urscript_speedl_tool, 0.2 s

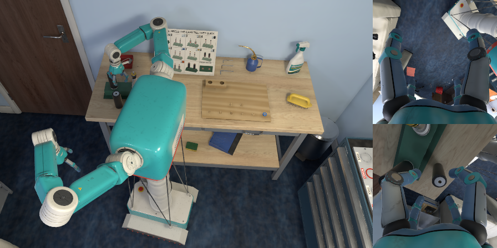R -362 1336 1229, 0 100 -1, -25 -1 -97, 68, tips 0 -40 123, 41 0 123, 0 41 123, -40 0 123. L -488 1160 570, -1 100 -1, 25 1 97, 126, tips 0 73 123, 73 0 123, 0 -73 123, -73 0 123. Base. Camera 1552, 2 83 56, 100 -3 0

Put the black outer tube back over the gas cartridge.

speedl(in_tool([-0.064, 0.130, 0.139, 0.00, 0.00, 0.00]), a=5) # right
rq_move(117) # right
set_thumb([0.000, 0.000, 0.000]) # right
set_index([0.000, 0.000, 0.000]) # right
set_middle([0.000, 0.000, 0.000]) # right
set_ring([0.000, 0.000, 0.000]) # right
speedl(in_tool([0.000, 0.000, 0.000, 0.00, 0.00, 0.00]), a=5) # left
rq_move(0) # left
set_thumb([0.000, 0.000, 0.000]) # left
set_index([0.000, 0.000, 0.000]) # left
set_middle([0.000, 0.000, 0.000]) # left
set_ring([0.000, 0.000, 0.000]) # left
set_base([0.000, 0.000, 0.00])
